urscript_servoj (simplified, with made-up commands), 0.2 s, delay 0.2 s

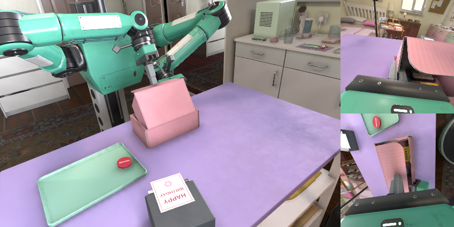R joints 120 28 -97 118 -88 87 8, 510 -60 983, 41 -5 -91, -90 14 -41, 0. L joints 110 22 -122 131 14 -85 118, 568 34 902, 95 -18 -27, -19 -98 -3, 3. Torso joints 461. Base. Camera 1146 -479 1276, -69 52 -49, 64 77 -8
right: servoj([2.0867, 0.4804, -1.6958, 2.0614, -1.5355, 1.5102, 0.1417])
right: rq_move(255)
left: servoj([1.9178, 0.3896, -2.1284, 2.2937, 0.2397, -1.4899, 2.0599])
left: rq_move(249)
set_torso([0.461])
set_base([0.000, 0.000, 0.0000])

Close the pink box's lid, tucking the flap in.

right: servoj([2.0654, 0.4701, -1.7672, 2.1075, -1.6700, 1.4648, 0.2068])
left: servoj([1.9229, 0.3918, -2.1232, 2.2929, 0.2564, -1.4809, 2.0536])
left: rq_move(246)
set_torso([0.460])
